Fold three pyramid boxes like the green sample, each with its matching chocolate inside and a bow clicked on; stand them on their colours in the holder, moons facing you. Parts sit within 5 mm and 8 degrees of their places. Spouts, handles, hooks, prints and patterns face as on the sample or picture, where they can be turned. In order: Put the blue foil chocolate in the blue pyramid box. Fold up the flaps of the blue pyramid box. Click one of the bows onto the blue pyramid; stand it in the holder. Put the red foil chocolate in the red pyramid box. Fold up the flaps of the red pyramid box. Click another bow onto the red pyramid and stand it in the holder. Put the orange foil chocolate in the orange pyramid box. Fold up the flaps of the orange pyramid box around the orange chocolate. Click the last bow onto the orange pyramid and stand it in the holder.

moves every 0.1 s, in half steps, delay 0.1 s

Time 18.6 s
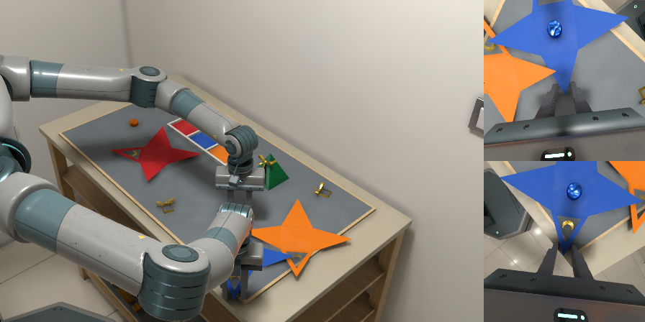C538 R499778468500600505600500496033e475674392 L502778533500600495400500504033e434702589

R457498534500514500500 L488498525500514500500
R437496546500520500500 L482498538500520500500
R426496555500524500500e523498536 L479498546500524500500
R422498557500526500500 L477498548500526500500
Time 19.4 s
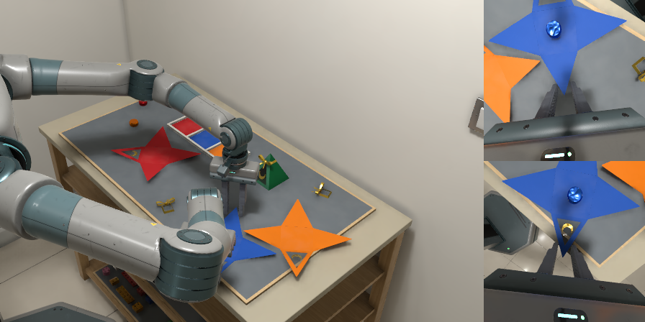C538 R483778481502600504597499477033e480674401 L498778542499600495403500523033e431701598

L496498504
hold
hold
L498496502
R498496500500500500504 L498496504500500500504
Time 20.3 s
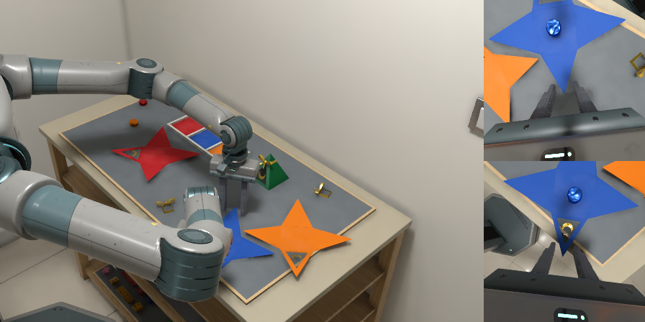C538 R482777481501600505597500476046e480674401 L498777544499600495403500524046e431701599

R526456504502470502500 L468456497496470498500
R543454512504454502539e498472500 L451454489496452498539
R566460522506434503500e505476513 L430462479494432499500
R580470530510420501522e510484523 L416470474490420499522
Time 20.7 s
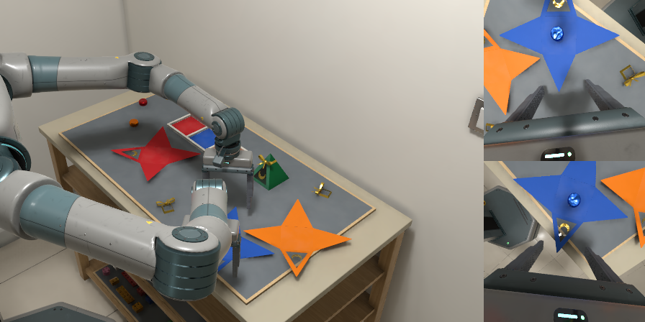C538 R486771482499600506600501493115e479671400 L493771543502600493400502507114e429698604

R585482532510414501500 L410482471488416499500
R580492530510418501500 L416492472488420501500
R562498524508434499500 L432500477490436501500
R545502516508454499500 L451502483492452501500
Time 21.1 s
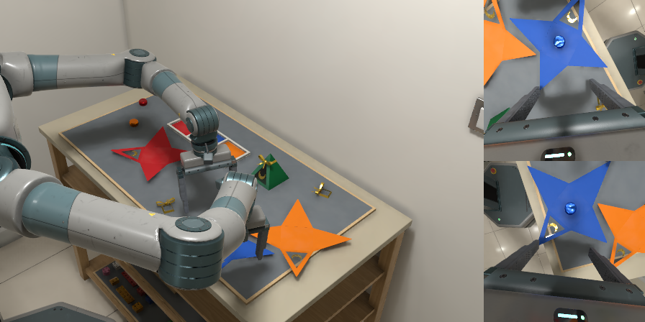C538 R499768487494599510593502537128e481669403 L480768538506599490407502463128e424700612

R525500510506472499500 L469502491496472502500
L482500494
hold
hold
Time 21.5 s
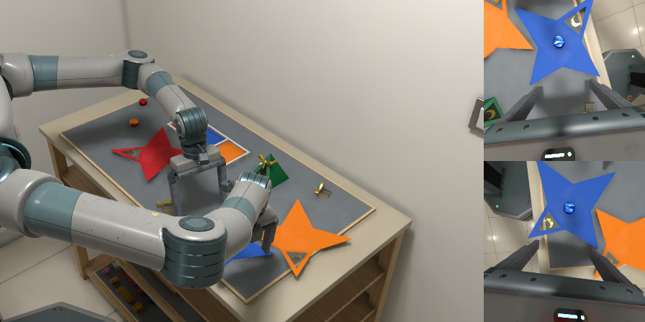C538 R504769488493599512586500551128e482671405 L475769537508599488414501449128e422703615

hold
hold
R496510498498502498500 L500510500500502500500
R497524494496504498500 L500524498502504502500
R494532495492504495500 L502532496506504505500
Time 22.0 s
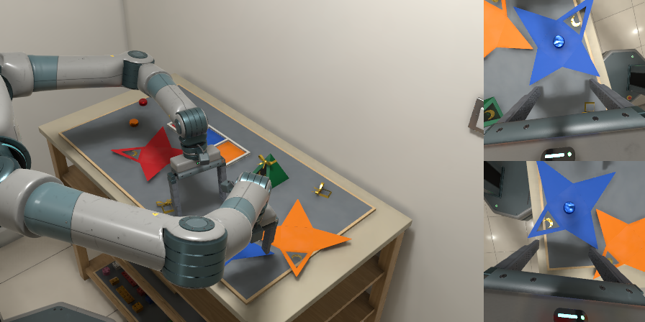C538 R504769488493599512586500551128e482671405 L475769537507599488414500449128e422703615

R496532500489502493500 L503532494509502507500
R496528502487502491500 L501528494513502507500
R494526503487500491500 L500526498513500507500
R494522503 L498524498510500505500
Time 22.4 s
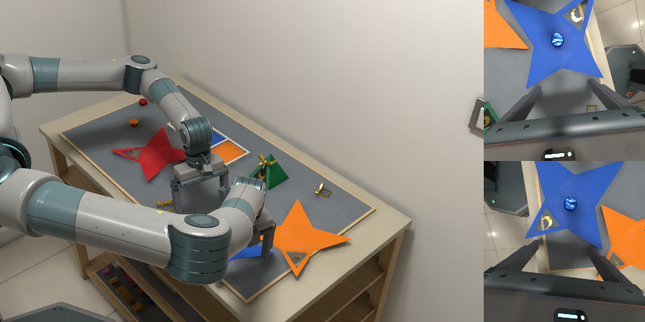C538 R504775488497600506587500550128e483672408 L476775536503600493413500450128e424704611

R494520503494500497500 L500520498506500503500
R496514504e508502521 L498516498
R495508506 L500508496
R495502506 L500504496
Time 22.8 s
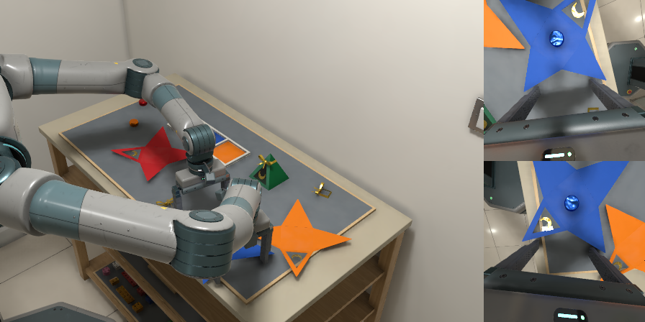C538 R503778488498600503587500550128e485673412 L476778535501600497413500450128e426705607

R495498506502500500500 L500500496496500498500
R493496505515500509500 L500496496485500491500
R493494505531500517500 L500494496470500481500
R496492504544500526500 L498492496454500474500
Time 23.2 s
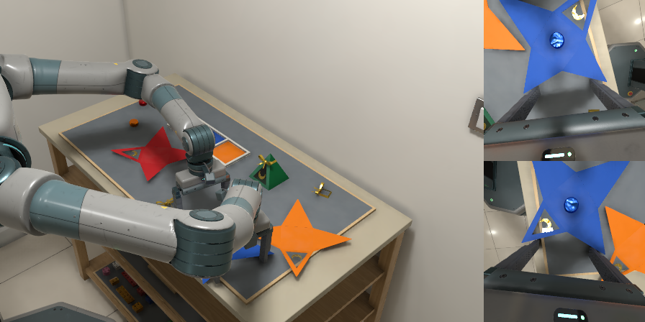C538 R503779489496600507587500550128e485673412 L477778534504600493413500450128e426706607

R495490506553500529500 L500490496447500469500
R495490508557500532500 L500490496443500468500
R495490508557502530500 L501490494443500468500
R495492508557502530500 L503490494443500468500
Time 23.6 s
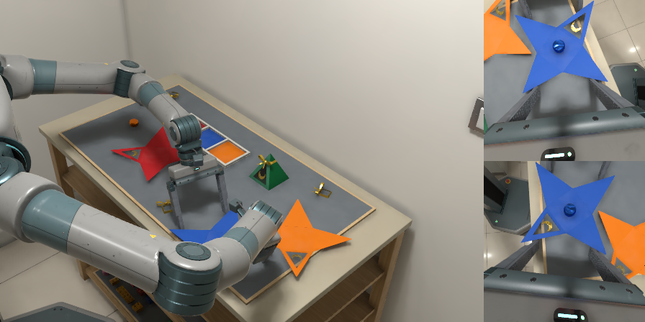C538 R502778489479592534587501550128e479680399 L477778534520592466413500450127e413715622

R495492510555502529500 L503490492445500469500
R493490513548500525500 L503490490454500474500
R493490515536500518500 L505492488466498479500
R493490513523502512500 L507492489477498486500
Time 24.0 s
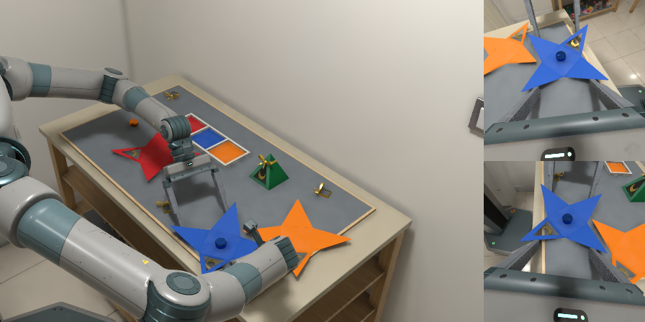C538 R501777491466574558587501550128e475691392 L478776532533574442413500451128e397727632

R491492513515502507500 L505494488485498491500
hold
hold
L498498500498500500500
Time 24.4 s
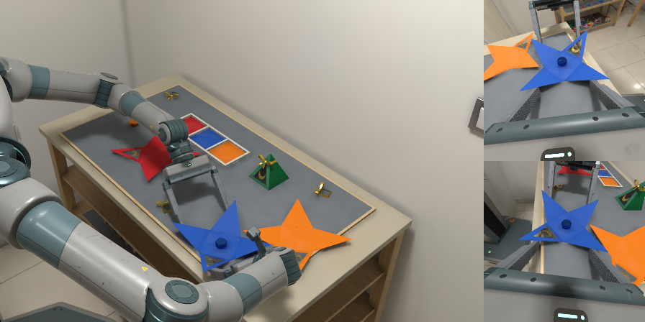C538 R501776493464568564587500549128e473694391 L479776531537567436413500450128e392731632

L498498500
hold
hold
hold
R496494504504500502500 L500494498496500498500
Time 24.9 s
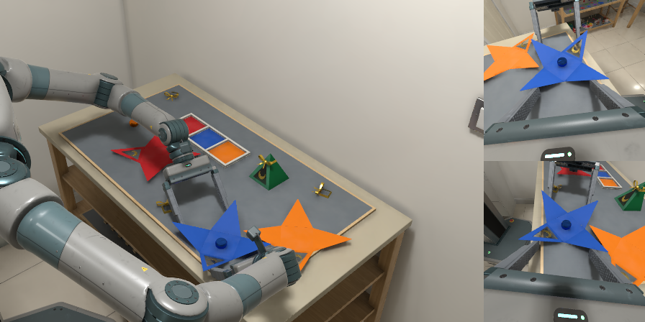C538 R501776493464567564587500549128e473695391 L479776531537567436413500450128e392732632

R493490507508500505500 L503490494492502495500
R491486513511500507500 L505486490489502493500
R489484515513502507500 L507484487487502491500
R486482519513502507500 L508482483485500491500
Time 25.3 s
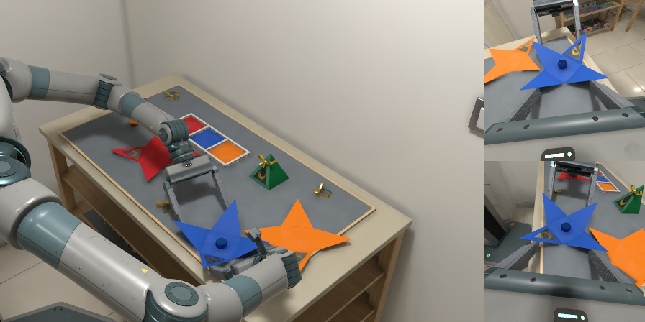C538 R500774494462564567587500549128e473696391 L480774529538564433413500451128e391732632

R486480521512502505491e503506506 L508482481487500493491
R486482521508500505500 L508480481
R486482519504500502490 L508480483496500498480
R488482517 L508482483
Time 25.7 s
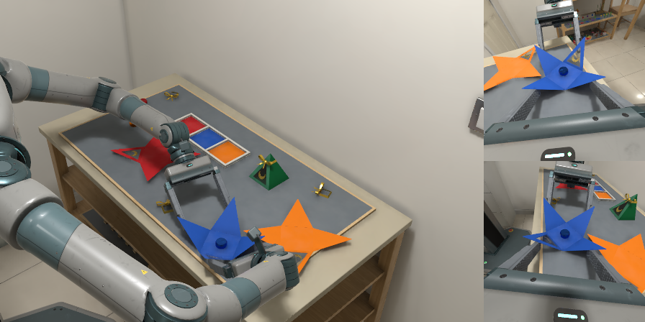C538 R498772497460558571587500549109e473697391 L481772526540558429413500451128e390735631

R488484517502500500489 L507484485500500500467
R488484517 L507486485
R486486519502500500493 L507488485500500500486
R488488521502500500500 L508490483
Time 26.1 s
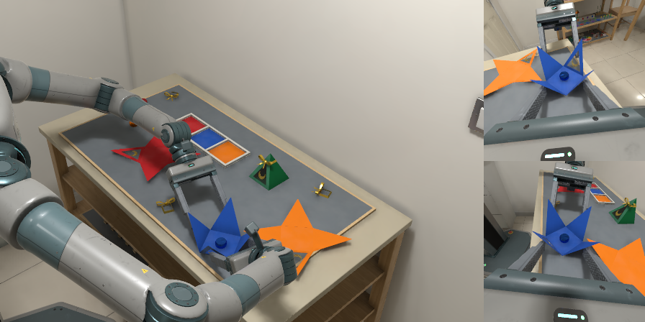C538 R496770499460558571587500549091e473696391 L483770524540558429413500451082e393734630

R488488521506500503500 L506490482502500500490
R488488519513500507500 L506492484504500502485
R486488517521500512500 L505494486508500503481
R486488517525500514500 L505498486510500505500
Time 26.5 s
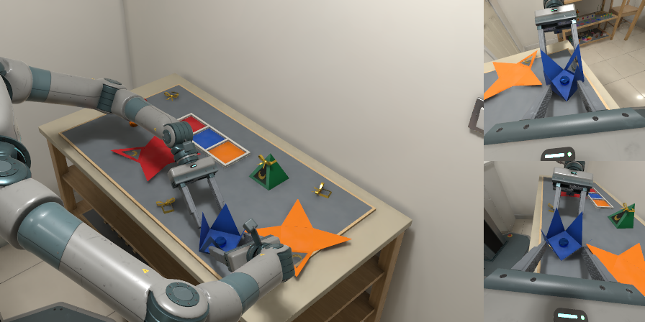C538 R495768502459554574587500549091e473697392 L484768521540559429413500451053e395734628

R488486519527500515500 L505500486512500505491
R488486521525500512500 L503502490512500505492
R488488521521500512500 L503502492510500505496
R486488523517500510500 L501502492508500505500
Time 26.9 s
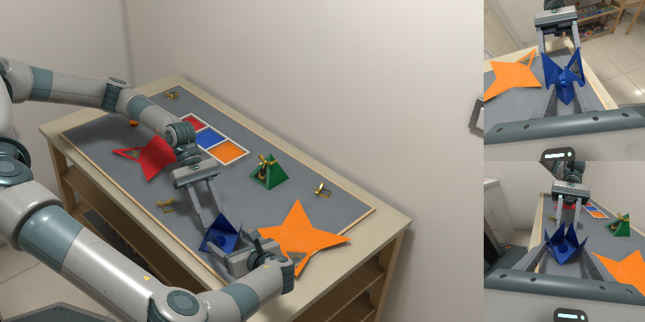C538 R493767505455540580587500549091e473703393 L485769519538564433413500451041e400731625

R484492523513500507500 L503500492
R484494525510500505500 L501502494504500502500
R481502526 L500502496502500500494
R483504529e508508517
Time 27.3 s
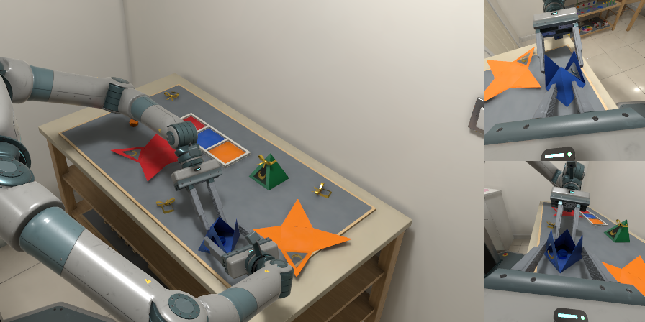C538 R491766509454532583587501549091e472707394 L486769518536567435413500451033e402730623

R483506527e508508517 L500500498
R484506525e509504515
R484506523500500500493 L498500498
R486506521 L498500498
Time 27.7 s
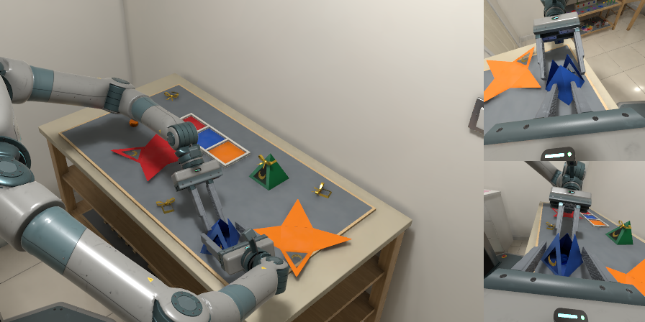C538 R489767513453531583587501549091e473708396 L486770518537567435413500451033e403730623

R488504519500500500497
R491502515
R491502511
R493500507
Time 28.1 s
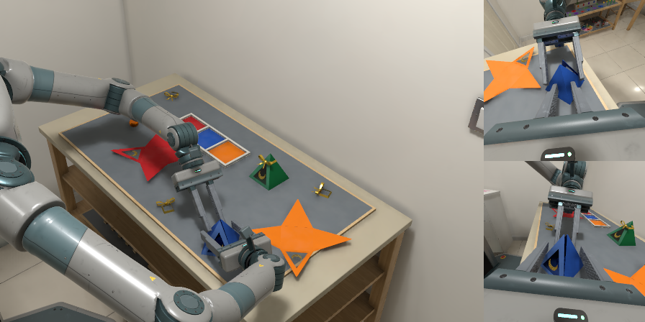C538 R487768516453531583587501549081e474708398 L486770517537567435413500451033e403731623

hold
hold
R498498502
hold
hold
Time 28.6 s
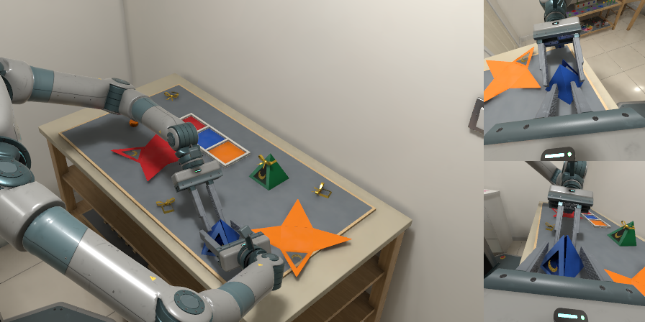C538 R487768516453531583587501549081e474709398 L486770517537567435413500451033e403731623

hold
L495492506
L491484511
L486468523
L477452534502500500500
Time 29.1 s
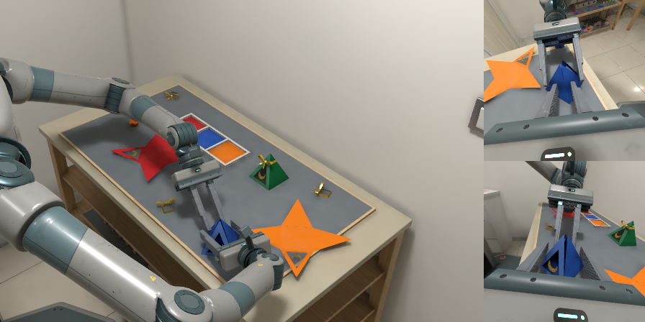C538 R487768516453531583587501549081e474709398 L486769518537567435413500451033e403730623

L463440549508500503500
L448436559517502508505
L425450567537506516500
L405470573554508525504
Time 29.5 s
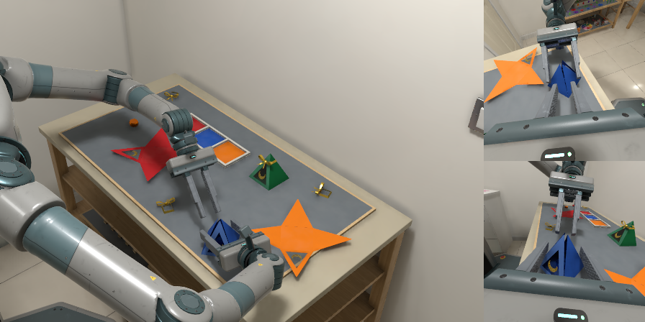C538 R487768516453531583587501549081e474709398 L482761524536569438413501451038e401724629

L388500576571512533500e550382507
L380524579579512538500
L382542575581514540500
L393548570575512537500
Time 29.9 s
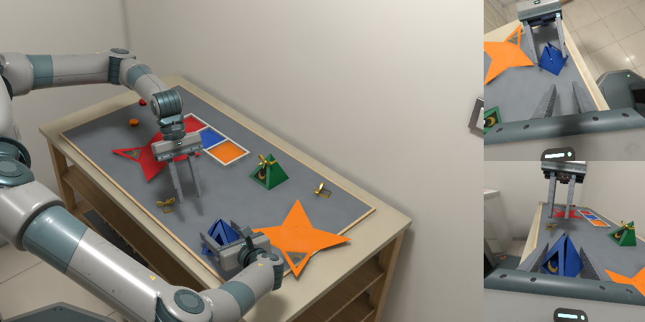C538 R487768516453531583587501549081e474709398 L466759535521590462410503456042e406708632

L414544556559512530500
L438534542542508522500
L461520524525506514500
L481508514513502507500
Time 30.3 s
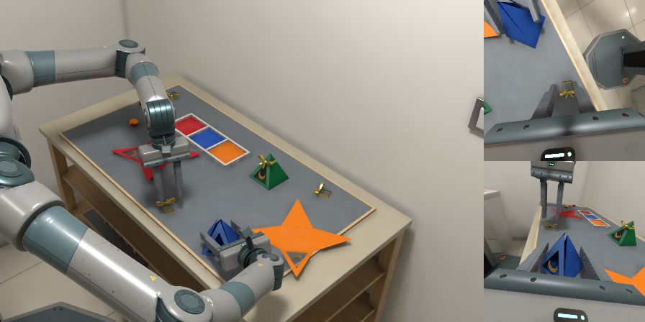C538 R487768516453531583587501549081e474709398 L452767545503600494407501462042e415700626

L491502505
hold
hold
hold
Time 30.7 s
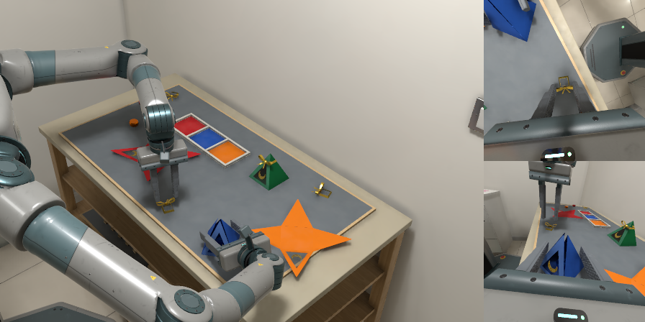C538 R487768516453531583587501549081e474709398 L449768546500600500407500463042e416699624

hold
L498514500
L500532498
L500548498
L500554500500502500500
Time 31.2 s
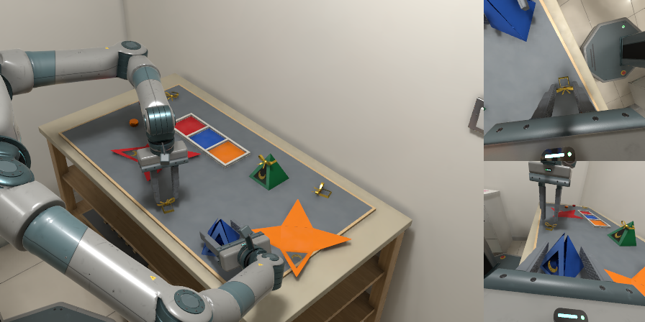C538 R487768516453531583587501549081e474709398 L450770546500600500407500463042e416700624

L498548502
L498534502
L498518500
hold
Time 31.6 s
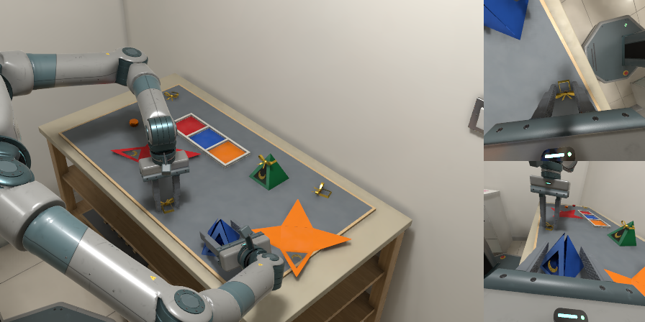C538 R487768516453531583587501549081e474709398 L450778546500600500407500464042e415705623

hold
hold
hold
L498498502500500500486
hold
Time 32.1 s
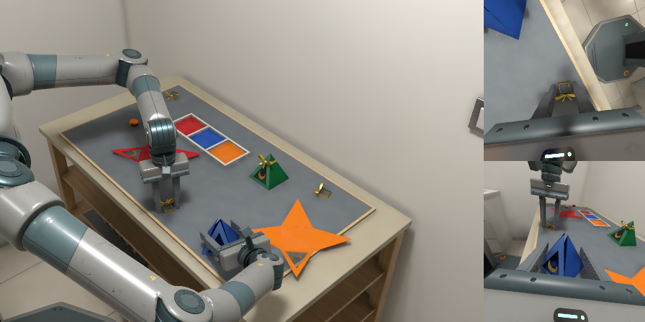C538 R487768516453531583587501549081e474709398 L450779546500600500407500464042e415706623

hold
hold
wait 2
L496492500
L498484500
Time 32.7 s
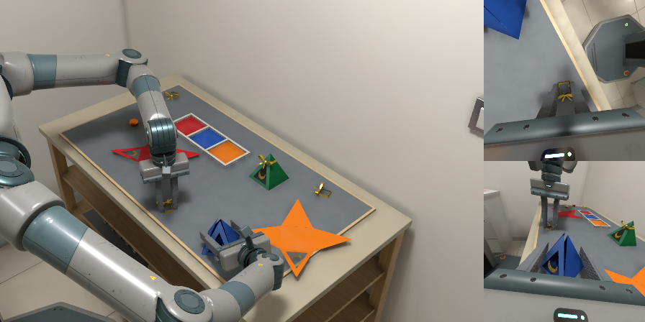C538 R487768516453531583587501549081e474709398 L450779546500600500407500464030e415706623

L500470496500494500500
L507458493500484500500
L518450482500464500500
L531444471500444500500
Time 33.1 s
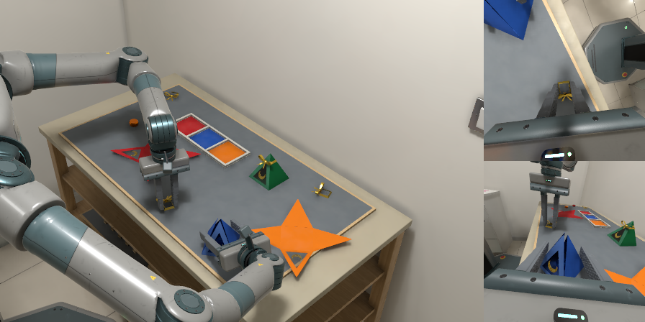C538 R487768516453531583587501549081e474709398 L451774545500600500409500460030e416704623

L544444458500422500500
L553446449500406498492
L557448445500398498500
L560450443500392498500
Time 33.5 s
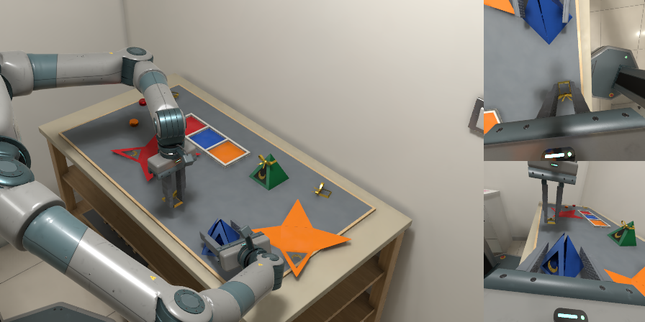C538 R487768516453531583587501549081e474709398 L458766539500600500433500426029e421701617

L557452445500392498500
L555454445500390498500e538480435
L555456449500390498500
L553458451500390498500
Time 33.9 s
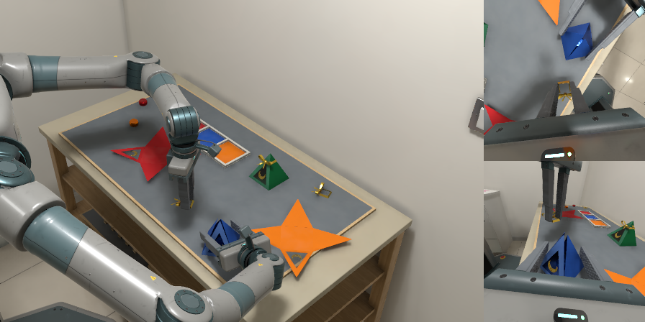C538 R487768516453531583587501549081e474709398 L467759530500600500486500401029e428699606

L551460453500390498500
L549462452500392498500
L546468456500392498500
L544472458500390498500
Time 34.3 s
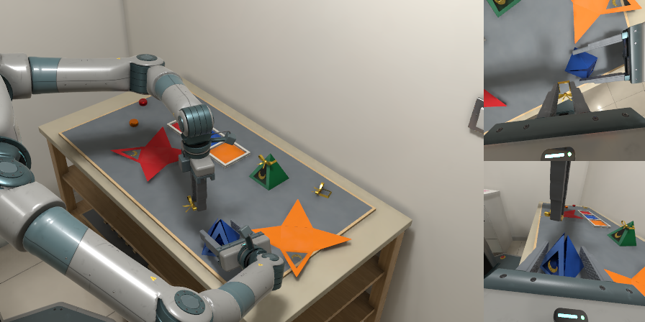C538 R487768516453531583587501549081e474709398 L476753522500600501545501411029e433696596

L540476462500390500500e519468450
L538480463500392500500e519466448
L538490463500402498500
L535500465500416498500
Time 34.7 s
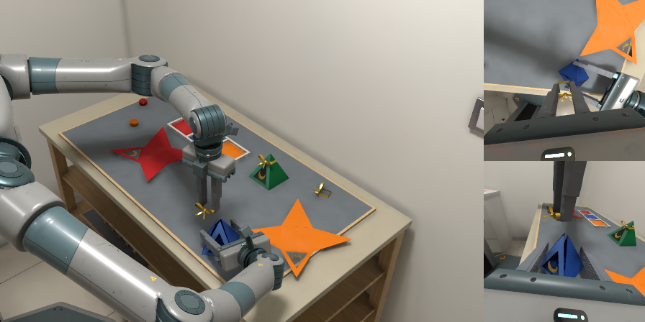C538 R487768516453531583587501549081e474709398 L483749516499600501587501451029e436692587

L531510469500438498500
L524512476500460498500
L513510487
hold
